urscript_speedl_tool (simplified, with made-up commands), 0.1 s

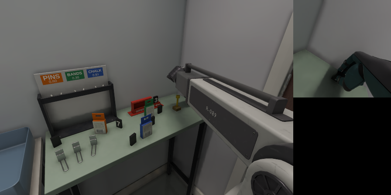R 264 380 801, 11 98 16, 86 -18 48, 6, tips 15 36 121, 23 56 121, 6 57 122, -8 31 76, -18 32 68. Base. Camera 424, 0 43 90, 100 1 0

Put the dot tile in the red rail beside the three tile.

speedl(in_tool([0.000, 0.000, 0.000, 0.00, 0.00, 0.00]), a=5)
rq_move(255)
set_thumb([-0.009, -0.005, 0.002])
set_index([0.000, 0.000, 0.000])
set_middle([0.000, 0.000, 0.000])
set_ring([0.001, -0.006, -0.025])
set_little([0.006, 0.006, -0.023])
set_base([0.000, 0.000, 0.00])
